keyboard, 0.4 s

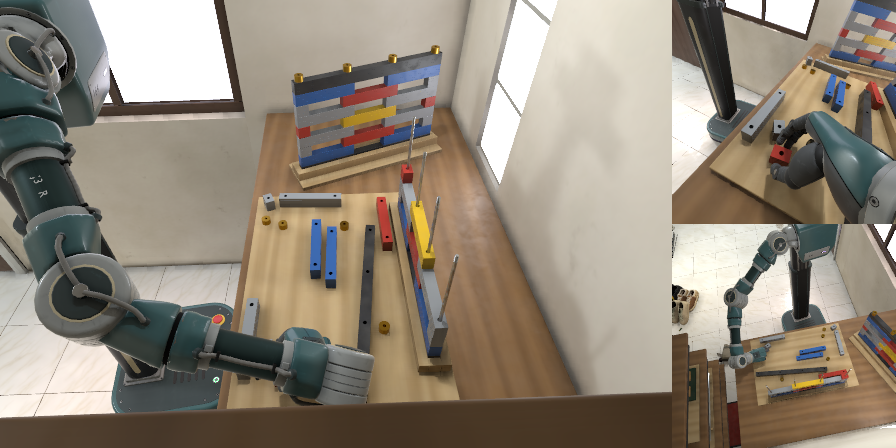R -106 698 354, -41 91 -4, -13 -1 99, 29, tips 15 24 124, 24 69 125, 7 69 126, -10 40 66, -22 39 59. Base. Camera 743, -1 70 72, 100 2 0

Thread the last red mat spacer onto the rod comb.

> f7 x25 thumb 0 5 0 index 0 -6 0 middle 0 -7 0
